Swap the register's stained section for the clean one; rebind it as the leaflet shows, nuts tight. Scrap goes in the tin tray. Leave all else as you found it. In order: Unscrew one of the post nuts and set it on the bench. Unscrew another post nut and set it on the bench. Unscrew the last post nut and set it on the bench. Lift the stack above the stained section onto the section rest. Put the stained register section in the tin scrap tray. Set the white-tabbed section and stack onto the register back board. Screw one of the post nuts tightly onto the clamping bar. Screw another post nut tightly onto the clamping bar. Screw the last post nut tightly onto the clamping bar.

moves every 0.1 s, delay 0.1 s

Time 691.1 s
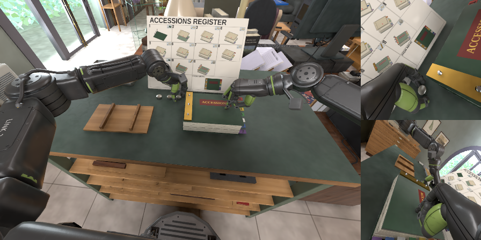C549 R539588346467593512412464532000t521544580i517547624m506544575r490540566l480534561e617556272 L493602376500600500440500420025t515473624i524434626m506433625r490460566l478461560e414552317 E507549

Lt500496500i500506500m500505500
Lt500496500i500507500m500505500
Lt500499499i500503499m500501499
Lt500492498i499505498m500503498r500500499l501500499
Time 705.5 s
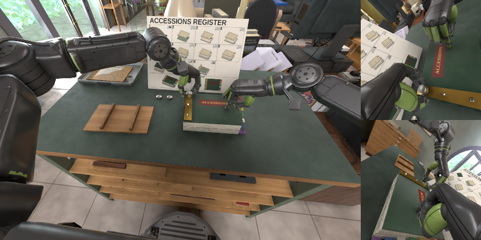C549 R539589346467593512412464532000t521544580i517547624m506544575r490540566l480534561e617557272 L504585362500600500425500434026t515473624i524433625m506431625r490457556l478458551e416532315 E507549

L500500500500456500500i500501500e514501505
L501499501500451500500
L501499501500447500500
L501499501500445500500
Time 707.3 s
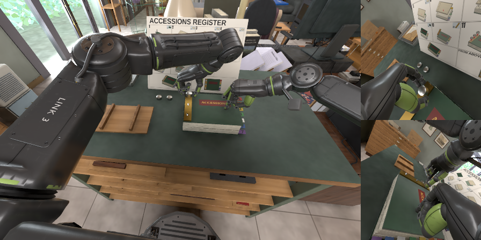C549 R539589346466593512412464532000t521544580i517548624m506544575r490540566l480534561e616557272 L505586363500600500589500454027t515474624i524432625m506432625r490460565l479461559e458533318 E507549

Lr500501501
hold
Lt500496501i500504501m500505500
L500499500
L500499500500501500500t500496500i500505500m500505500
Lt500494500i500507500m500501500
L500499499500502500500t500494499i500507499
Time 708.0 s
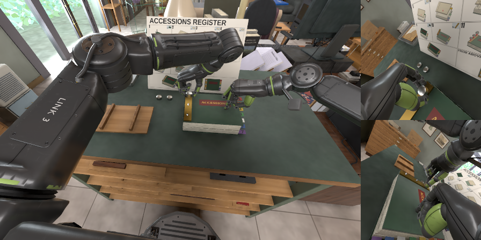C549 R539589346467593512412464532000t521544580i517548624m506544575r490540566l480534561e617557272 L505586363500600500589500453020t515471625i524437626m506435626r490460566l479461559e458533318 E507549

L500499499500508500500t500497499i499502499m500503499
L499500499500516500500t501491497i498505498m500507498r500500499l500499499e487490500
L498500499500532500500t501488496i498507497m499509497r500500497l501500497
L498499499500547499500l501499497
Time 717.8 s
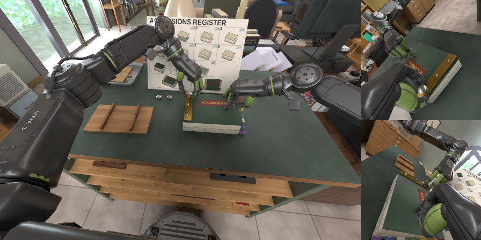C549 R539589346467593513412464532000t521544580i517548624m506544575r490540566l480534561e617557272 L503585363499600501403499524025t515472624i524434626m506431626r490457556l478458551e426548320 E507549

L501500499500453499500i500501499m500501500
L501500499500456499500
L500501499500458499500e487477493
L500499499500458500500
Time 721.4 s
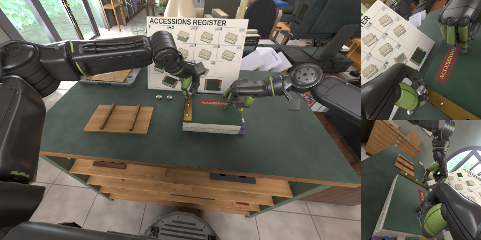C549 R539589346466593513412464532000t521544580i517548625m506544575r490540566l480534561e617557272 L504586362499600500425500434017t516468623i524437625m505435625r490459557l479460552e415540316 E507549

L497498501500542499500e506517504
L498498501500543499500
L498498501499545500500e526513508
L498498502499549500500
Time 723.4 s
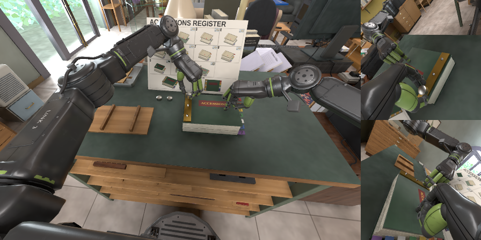C549 R539590346467593513412464531000t521544580i517549625m506544575r490540566l480534561e617557272 L503587363499600500410499544024t514471624i524434625m506432625r489458556l477459551e432550321 E507549

L500500498500451499500e454492491
L500500499499453499500
L500500499500456499500e476482492
L501500499500458499500
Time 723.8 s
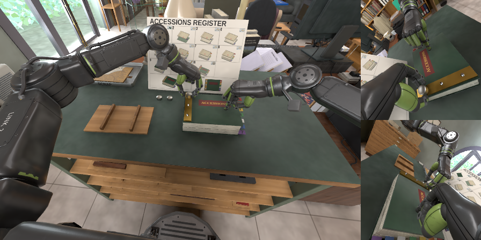C549 R539590346467593513412464532000t521544580i517549625m506544575r490540566l480534561e617557272 L503586362499600500403499475024t514472624i524434625m505432625r489458556l477459551e417544317 E507549

L501500499500459499500
L500500500500459500500e503474497
L500500500500457500500
L501500500500454500500e521478502
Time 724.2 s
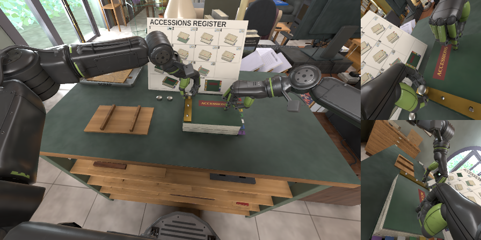C549 R539590346467593513412464532000t521544580i517548625m506544575r490540566l480534561e617557272 L504587362500600500435500424024t514472624i524433626m505432625r489458556l477459551e417535316 E507549

L501500500500452500500i500501499
L501498501500449500500i500500499r500500501
L501499501500446500500t500501500i500499500r500501502l501501502e548490505
L501499500500444501500
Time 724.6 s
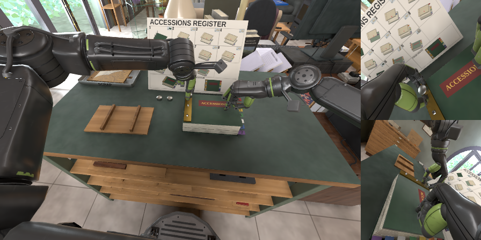C549 R539590346467593513412464532000t521544580i517549625m506544575r490540566l480534561e617557272 L504587363501600500502500400024t514472624i524434625m505432625r489458557l477459551e433529318 E507549

L501499500499443501500r500500502
L500500500499444500500t501500500r500500501l501500501e556506500
L500500500499445500500r500500501
L500499499500463501500r500500502l501500502
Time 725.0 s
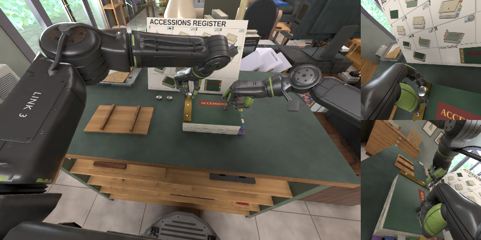C549 R539590346467593513412464531000t521544580i517549625m506544575r490540566l480534561e616557272 L504587363501600500576500435025t515473624i524433625m505432625r490459559l478460553e455531318 E507549

L500500498500485501500
Lt500501500m501500500r500501503
Li500499500r500502503l500501502
Lt500498501i500503500m501503500r500501505l500501504
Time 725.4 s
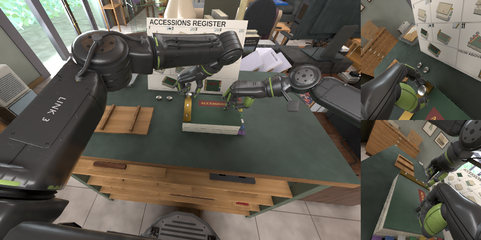C549 R539590346467593513412464532000t521544580i517549625m506544575r490540566l480534561e616557272 L505587363500600501589501455026t515473624i524433625m506432625r490459562l479461555e459532318 E507549

Lt500497501i500505500m500505500l500500504e499505501
Lt500496500m500505500
L499500500499501499500t500495500i500505500m500500499
L500499500500502500500t500498499i500501500m500502499
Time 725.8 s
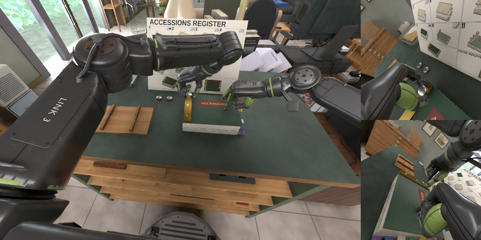C549 R539590346467593513412464531000t521544580i517549625m506544575r490540566l480534561e617557272 L505587363500600500589500454020t515471625i524437625m506435626r490460566l478461560e458534318 E507549

L500499499500507500500t501492498i499503499m500505498r500500499l501500499e496493499
L499499499500514500500t501488496i499505498m499508498r500500497l501500497e490487499
L498499499500529500500
L498499499500545499500r500500497l501500497
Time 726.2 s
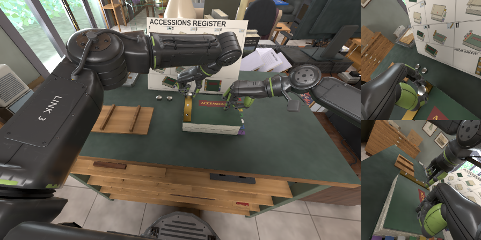C549 R539590346466593513412464531000t521544580i517549625m506544575r490540566l480534561e616557272 L505587363500600500583500445018t516469624i524437625m506435625r490460565l479461558e456531318 E507549

L497499499500553499500r500500497l501499498
L497499499500555500500t499487496i499506498l501499498
L498499499500556500500t499486496i498507498m500507497r500500497l500500498e447502496
L497499499499556499500t499484495m500508497l500500498
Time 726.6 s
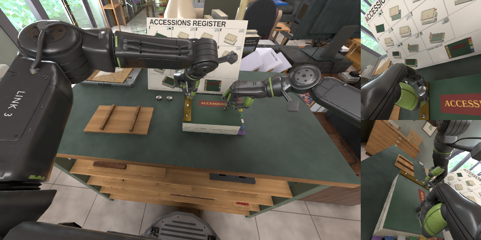C549 R539590346466593513412464531000t521544580i517549625m506544575r490540566l480534561e617557272 L505587363499600500514500401017t517469624i524438625m506437625r490460561l479460555e431529318 E507549

L497499499499553499500r500499497l500500498
L497499499500548499500t498485495i499508497r500499497l500499498e468514495
L497499500500544499500
L497499500500542499500
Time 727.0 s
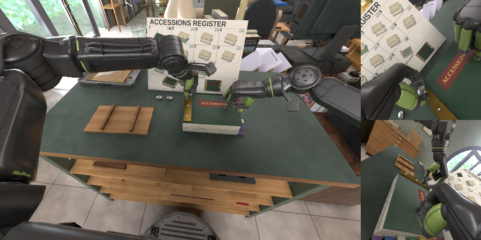C549 R539590346467593513412464531000t521544580i517549625m506544575r490540566l480534561e617557272 L504587362499600500442499419017t516468624i524437625m506436625r490459558l478460552e417535316 E507549

L497498500500540499500r500499499l500499499
L497498501500540499500e501518503
L498498501500541499500
L498498501500541499500r500499499e519515508
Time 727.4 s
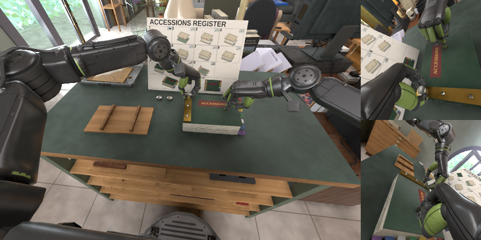C549 R539590346467593513412464531000t521544580i517549625m506544575r490540566l480534561e617557272 L504587362499600500406500467017t515468624i524437625m506436626r490458557l478458551e417543317 E507549

L498498502499546500500
L498498502500550500500
L498498501499548499500
L498498502499542500500
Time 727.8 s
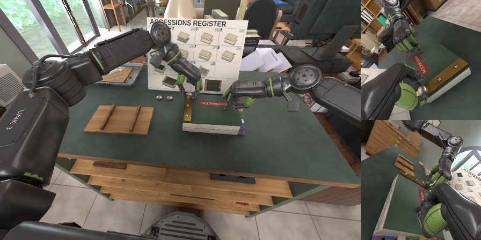C549 R539590346467593513412464532000t521544580i517549625m506544575r490540566l480534561e617557272 L503588363500600501406499534017t515468624i524437625m506436626r490458556l478458551e433548321 E507549

L498498502500537500500
L499497501500527500500t498486496m500510496r499499500
L499497500
L499498500500503500500
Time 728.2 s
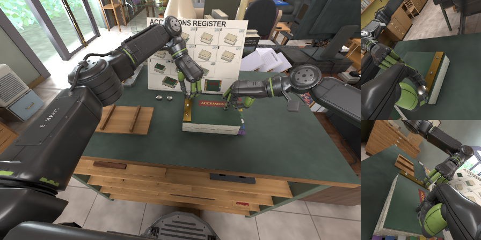C549 R539590346467593513412464532000t521544580i517549625m506544575r490540566l480534561e616557272 L503587363500600500432500573017t515468624i524437625m506436626r490457556l478458551e451546321 E507549

L498498500
L499499500
hold
hold
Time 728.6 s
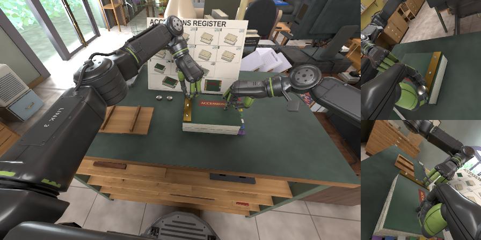C549 R539590346467593513412464531000t521544580i517549625m506544575r490540566l480534561e617557272 L503588363500600501432500574016t515468624i524437625m506435626r489457556l478458551e451546321 E507549

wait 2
L499498500t499493498i499505499m500506498
L499497500499497500500t500499500i500501500m500501500
L499498500499491500500t500502500i500498500m500498500
L499498500500484500500t500504500i500496500m500496500
L499499499500472500500
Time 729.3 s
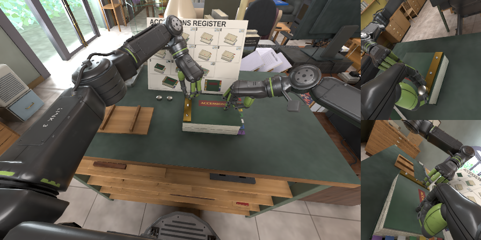C549 R539590346466593513412464531000t521544580i517549625m506544575r490540566l480534561e617557272 L503587363500600500426500567021t515470624i524435625m506433626r489457556l478458551e445547322 E507549

L499499498499461500500e447506498
L499499498499455500500t500502500r500501501l500500501
L500500498500452500500t500502500m500501499r500502503l501502503e452493491
L501500498500452499500r500503504l501503503e459484489
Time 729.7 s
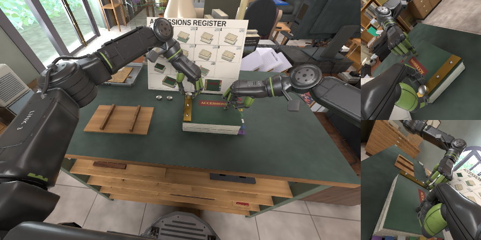C549 R539590346467593513412464532000t521544580i517549625m506544575r490540566l480534561e617557272 L503587363499600500401499516026t515473624i524433625m506431626r490458557l478458552e424547319 E507549

L500499498500456499500r500501506l501502503
L500500498500458499500l500500505e483477492
L501500499500459499500r500500504l500499504
L501500500499460499500
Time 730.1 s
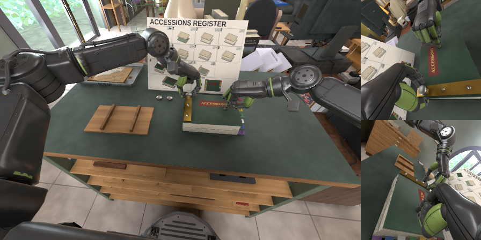C549 R539590346467593513412464532000t521544580i517549625m506544575r490540566l480534561e617557272 L504587362499600501412500452027t515474624i524433625m506432625r490459563l478461557e415537316 E507549

L500499500499460500500r500500502l501500502e508489501
L500499500500457500500
L501500500500453500500r500500501
L501500500500449501500
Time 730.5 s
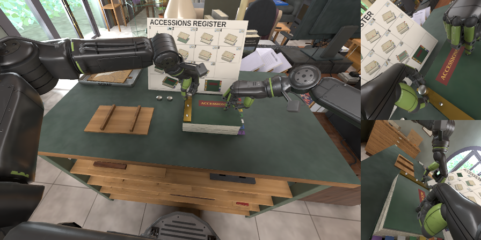C549 R539590346467593513412464531000t521544580i517549625m506544575r490540566l480534561e617557272 L504587362500600500457500410027t515474624i524433625m506432625r490460565l479461559e421533317 E507549

L501499500500445501500e546489506
L501499501500444501500
L501499501500444501500
L501499500500443501500e556504500
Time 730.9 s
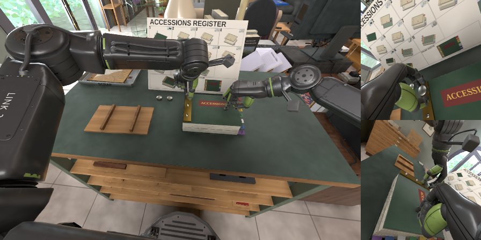C549 R539590346467593513412464532000t521544580i517549625m506544575r490540566l480534561e617557272 L504587363501600500525500403027t515474624i524433625m506432625r490460566l479461560e436530319 E507549

L500500500499444501500
L500500499499454501500
L500500498499476500500
L499499498500493500500
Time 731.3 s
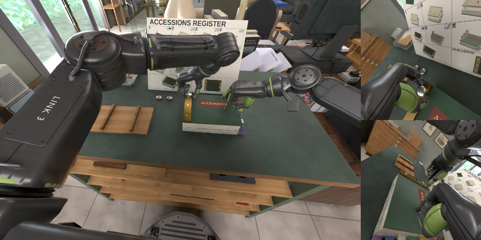C549 R539590346466593512412464531000t521544580i517550625m506544575r490540566l480534561e616557272 L505587363500600500588500453027t515474624i524433625m506432625r490460566l479461560e458534318 E507549

hold
hold
hold
L499500500500501500500t500496500i499505500m501505500
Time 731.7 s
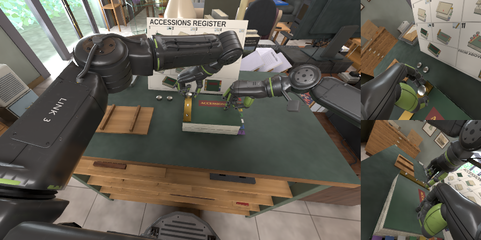C549 R539590346467593513412464531000t521544580i517549625m506544575r490540566l480534561e616557272 L505587363500600500589500455027t515474624i524433625m506432625r490460566l479461560e459534318 E507549

L499499500
L499499500500501500500t500496500i500505500m500502500
L500499499500503500500t500496500i500505500m500499499
L500499499500508500500t500497499i500502499m500504498
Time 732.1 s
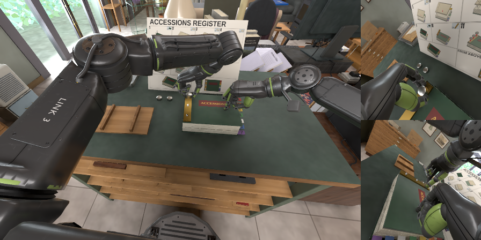C549 R539590346467593513412464531000t521544580i517549625m506544575r490540566l480534561e617557272 L505587363500600500588500452020t515470624i524437626m506433626r490460566l479461560e458534318 E507549

L499499499500516500500t501492497i499504498m500508497r500500498l500500498e487489500
L498500499500532499500t501490497i499505498m499509498r500500497
L498499499499547499500m499507498l501500497
L498499498499554500500t499490497r500500497
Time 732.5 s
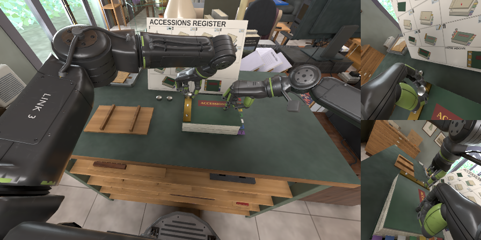C549 R539590346466593513412464531000t521544580i517549625m506544575r490540566l480534561e616557272 L504587363500600500557500418017t517469624i524438625m506436625r490460563l479461557e446530319 E507549

L498499498500555500500t499488497i499505499m500506498r500500497l501499498
L498499498500555499500t498487496i499506498m500507498l500500498e448504496
L497499499500555499500t498486495i499507497m500508497r500500497l500500498
L497499499500552499500l500500498
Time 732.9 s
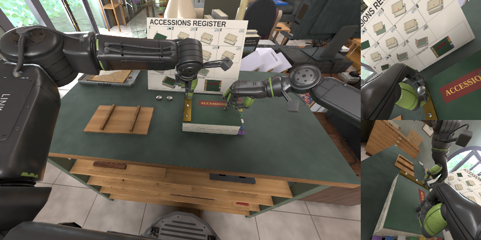C549 R539590346466593513412464531000t521544580i517549625m506544575r490540566l480534561e617557272 L504587362499600500478500402016t517468624i524438625m506436625r490460560l479460555e425532318 E507549

L497499500500546499500r500499497l500499498e469513494
L497498500500544499500t498487496i498507498l500499498
L498498500500542499500
L498498501500540499500
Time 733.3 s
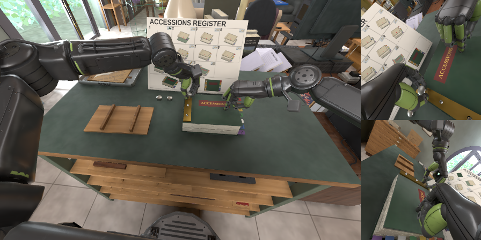C549 R539590346466593513412464531000t521544580i517549625m506544575r490540566l480534561e617557272 L504587362499600500422500437016t516468623i523438625m506436625r490459557l478459552e415538316 E507549

L497498501499540499500t498487496r500499499l500499499e504517504
L497498501499540499500
L498498501500542499500
L498498502500547500500t497487496r500499499e535512510
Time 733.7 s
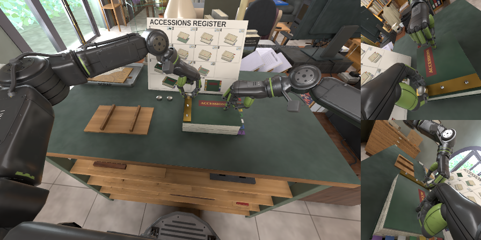C549 R539590346467593513412464531000t521544580i517549625m506544575r490540566l480534561e617557272 L503588362500600501400500493016t516468624i523438625m506436625r490458557l478458551e419546318 E507549

L498497502499550500500
L498497502499546500500
L498498502500540499500
L499498502500536500500
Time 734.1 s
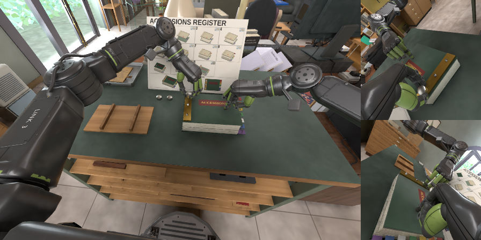C549 R539589346467593513412464532000t521544580i517550625m506544575r490540566l480534561e617557272 L503587363500600501414500551016t516468624i523438625m506435625r490458556l478458551e435547321 E507549

L499497500499524500500
L499497499499510500500
hold
hold
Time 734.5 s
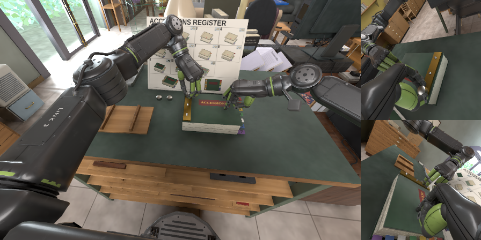C549 R539589346466593513412464532000t521544580i517549625m506544575r490540566l480534561e617557272 L503587363501600500432500573016t515468624i523438625m506435626r490458556l478458551e451546321 E507549

Lt498489497i499507498m500508497
L499497499500498500500t499496499i500503499m500503499
L499498499500492500500t500501500i500499500m500499500e486498502
L499498499500484500500t500502500i500497500m500497500
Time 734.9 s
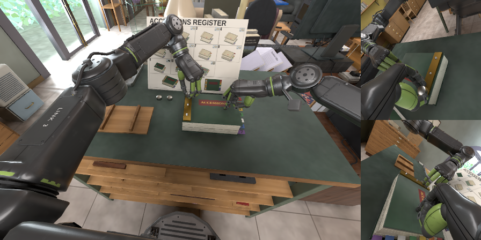C549 R539589346466593513412464532000t521544580i517550625m506544575r490540566l480534561e617557272 L503587363500600500428500570019t515469624i524437625m506434626r490458556l478458551e448546321 E507549

L499498499500472500500t500503500i500496500m500497500
L499500499500462500500
L499500499500456500500e448499494
L500501499499453499500t500501500r500501501l500501501
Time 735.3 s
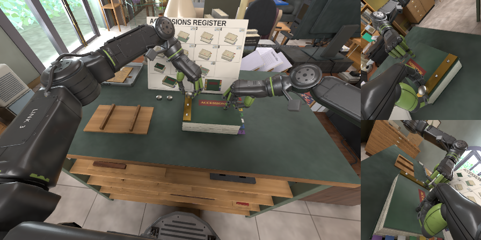C549 R539590346467593513412464532000t521544580i517550625m506544575r490540566l480534561e617557272 L503587363499600501403499525025t515472624i524434625m506432626r490458556l478458551e428547320 E507549

L500500498500454499500t500501500r500502502
L500501498500456500500i500499500r500502503e472483490
L501500499500458499500t500501500r500502503l500500502
L501501500500460499500t500501500
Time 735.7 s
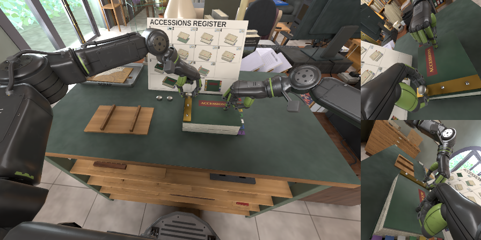C549 R539590346467593513412464532000t521544580i517550625m506544575r490540566l480534561e617557272 L504587363499600500408500460026t515473624i524433625m506431626r490460559l478459553e416540317 E507549

L501500500500459500500t500501500r500500502l501502503
L500500500499458500500r500500502l501502503e508485500
L500500500499458500500m501500499r500500502
L501500500500456500500r500500502
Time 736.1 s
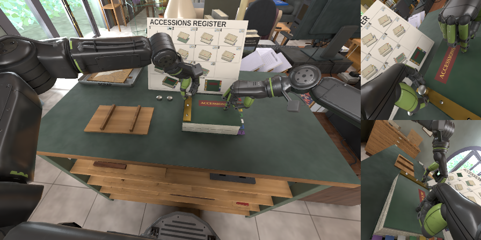C549 R539590346467593513412464531000t521544580i517550625m506544575r490540566l480534561e617557272 L504587363500600499448499415027t515474624i524432625m506432625r490461562l478461556e419533316 E507549

L501500501500454500500l500500501
L501500500501468500500r500499501
L500500500500487500500r500499501
L499500500500497500500
